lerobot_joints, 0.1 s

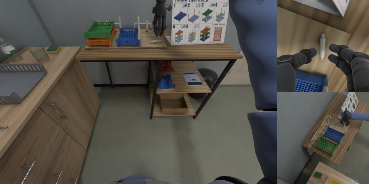R joints 122 6 -144 50 -74 56 -69, 1012 -187 84, 0 0 -100, -97 -26 0, 29, tips 0 -26 176, 15 25 177, -15 26 178. Torso joints 403. Base. Camera 137 -7 379, 69 -3 -72, -5 -100 0
{"j1.pos": 122.2, "j2.pos": 5.6, "j3.pos": -144.0, "j4.pos": 49.6, "j5.pos": -74.0, "j6.pos": 55.5, "j7.pos": -68.8, "grip.pos": 19, "thumb_x.pos": 0.0, "thumb_y.pos": -26.3, "thumb_z.pos": 176.1, "index_x.pos": 15.2, "index_y.pos": 24.9, "index_z.pos": 177.4, "middle_x.pos": -15.2, "middle_y.pos": 25.7, "middle_z.pos": 178.0, "t1.pos": 402.9, "forward.pos": 0.0, "left.pos": 0.0, "turn_left.pos": 0.0}

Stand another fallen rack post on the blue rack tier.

{"j1.pos": 121.4, "j2.pos": 5.9, "j3.pos": -143.6, "j4.pos": 50.2, "j5.pos": -73.2, "j6.pos": 54.2, "j7.pos": -68.4, "grip.pos": 19, "thumb_x.pos": 0.0, "thumb_y.pos": -26.4, "thumb_z.pos": 176.1, "index_x.pos": 15.2, "index_y.pos": 24.7, "index_z.pos": 177.4, "middle_x.pos": -15.2, "middle_y.pos": 25.7, "middle_z.pos": 177.9, "t1.pos": 402.8, "forward.pos": 0.1, "left.pos": 0.1, "turn_left.pos": 0.0}
